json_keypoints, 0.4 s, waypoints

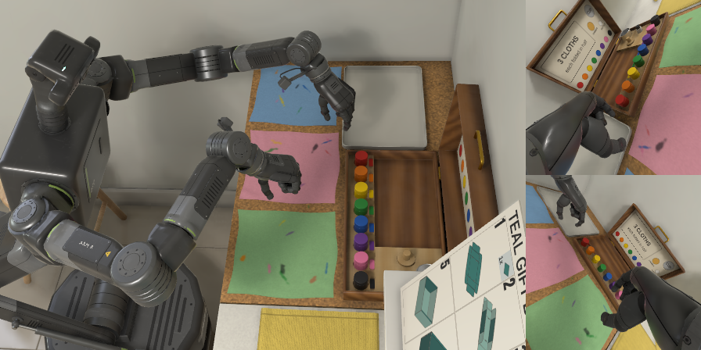R 566 -58 215, 2 -5 -100, 91 42 0, 28, tips 15 17 125, 15 76 126, 6 44 74, -10 40 66, -21 39 60. L 678 261 108, 5 5 -100, -80 60 0, 29, tips 15 -16 124, 15 -77 125, 6 -43 75, -10 -40 66, -21 -39 59. Base. Camera 714 -1015 1433, -12 63 -77, 99 10 -8
{"right": {"points": [562.7, -52.8, 335.3, 543.8, -68.3, 215.4, 587.2, -48.3, 215.5], "thumb": [15.2, 17.3, 124.7], "index": [15.5, 76.2, 125.6], "middle": [6.1, 43.8, 74.4], "ring": [-10.0, 40.0, 66.2], "little": [-21.3, 38.9, 59.7]}, "left": {"points": [672.3, 254.5, 227.3, 658.4, 275.8, 107.5, 697.4, 246.2, 107.8], "thumb": [15.2, -16.0, 124.4], "index": [15.1, -76.7, 125.1], "middle": [6.2, -43.4, 74.7], "ring": [-9.8, -40.2, 66.2], "little": [-21.0, -39.5, 59.1]}, "base": [0.0, 0.0, 0.000]}

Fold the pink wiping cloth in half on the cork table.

{"right": {"points": [592.9, 22.9, 282.2, 577.3, 1.9, 162.5, 618.7, 29.3, 162.5], "thumb": [15.3, 15.9, 124.9], "index": [15.6, 77.7, 125.8], "middle": [6.0, 43.8, 74.8], "ring": [-10.0, 39.9, 66.5], "little": [-21.4, 38.9, 59.2]}, "left": {"points": [652.5, 275.6, 209.5, 641.6, 299.3, 89.8, 677.9, 266.5, 90.0], "thumb": [15.0, -16.0, 124.5], "index": [14.9, -76.4, 125.7], "middle": [6.1, -43.5, 75.1], "ring": [-9.9, -39.7, 66.2], "little": [-20.7, -39.5, 59.2]}, "base": [-0.1, -0.1, 0.001]}
